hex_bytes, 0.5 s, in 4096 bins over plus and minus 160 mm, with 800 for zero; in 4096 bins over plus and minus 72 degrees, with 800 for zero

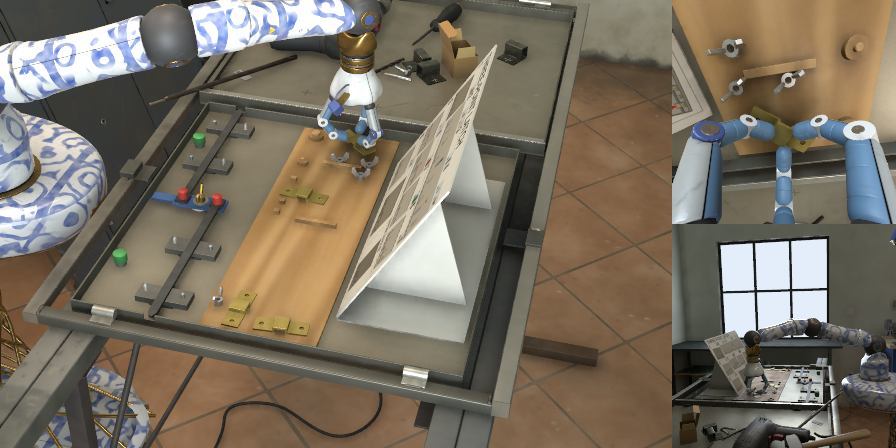R 48 1097 1690, 0 100 0, -59 0 81, 24, tips 0 -20 132, 17 10 132, -18 10 132. Base. Camera 2024, 1 61 80, 100 -1 0

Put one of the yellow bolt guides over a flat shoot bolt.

9969EC6F48097FEB55EF68008197F27EA7EB7F48117F17F2800800800
